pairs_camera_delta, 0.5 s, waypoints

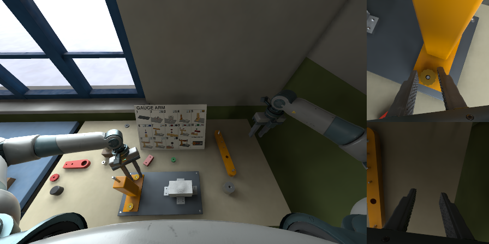R 421 73 711, 0 64 77, 100 -1 1, 46. L -255 298 660, 20 86 46, -87 38 -32, 37. Base. Head 0 50. Camera 734, 0 -64 -77

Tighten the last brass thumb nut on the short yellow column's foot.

R: position x=+0 y=+0 z=+0 rotation rx=+0.1 ry=+0.1 rz=-0.1 | L: position x=-1 y=+0 z=+0 rotation rx=+0.1 ry=-32.5 rz=-39.6 | base forward=+0 left=+0 turn_left=+0.0 | head pan=-0.1 tilt=+0.0
